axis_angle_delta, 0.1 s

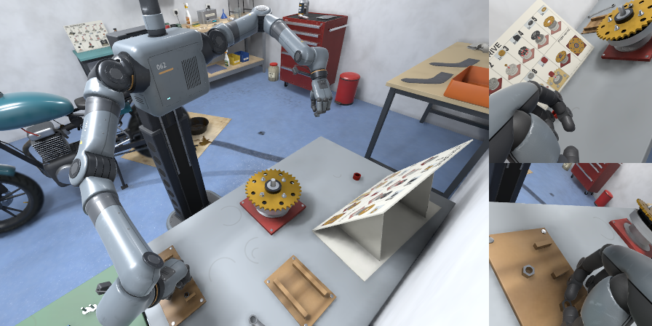R 512 -435 9, 0 0 -100, -26 97 0, 1, tips 17 32 108, 25 56 109, 6 43 69, -13 40 61. L 518 348 181, -1 -1 -100, -76 65 0, 8, tips 17 -29 108, 25 -63 109, 6 -44 75, -13 -40 67. Base. Camera 851 -485 668, -51 56 -66, 77 63 -6

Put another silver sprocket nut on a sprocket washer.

right position: 0.0 0.1 0.1; gripper: 0.0; thumb: 0.1 0.5 -0.1; index: 0.0 -0.5 -0.2; middle: 0.0 0.0 -0.2; ring: 0.0 0.0 -0.2
left position: 0.0 0.0 0.0; gripper: 0.8; thumb: 0.0 0.0 0.0; index: -0.1 0.0 0.0; middle: 0.0 0.0 0.0; ring: 0.0 0.0 0.0
base: 0.0 0.0 0.0
